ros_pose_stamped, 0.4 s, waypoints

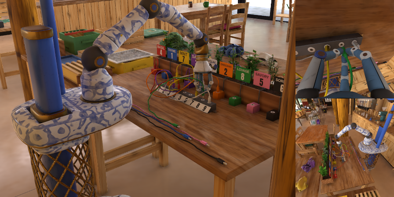R 571 -130 904, -16 -26 -95, -50 -81 31, 6, tips 0 -12 144, 10 5 146, -9 5 146. Base. Camera -519 -1250 1505, 52 77 -38, 82 -57 -4
pose: {position: {x: 0.5706, y: -0.1303, z: 0.9039}, orientation: {x: 0.951, y: -0.268, z: -0.044, w: 0.148}}
gripper: {position: 0.0061}
thumb: {thumb_x: 0.0000, thumb_y: -0.0123, thumb_z: 0.1445}
index: {index_x: 0.0096, index_y: 0.0047, index_z: 0.1455}
middle: {middle_x: -0.0090, middle_y: 0.0047, middle_z: 0.1456}
base: {forward: 0.0000, left: 0.0000, turn_left: 0.000}

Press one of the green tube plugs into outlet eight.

pose: {position: {x: 0.5687, y: -0.1304, z: 0.8944}, orientation: {x: 0.951, y: -0.268, z: -0.044, w: 0.148}}
gripper: {position: 0.0393}
thumb: {thumb_x: 0.0000, thumb_y: 0.0168, thumb_z: 0.1234}
index: {index_x: -0.0287, index_y: -0.0167, index_z: 0.1065}
middle: {middle_x: 0.0291, middle_y: -0.0168, middle_z: 0.1066}
base: {forward: 0.0000, left: -0.0001, turn_left: 0.000}
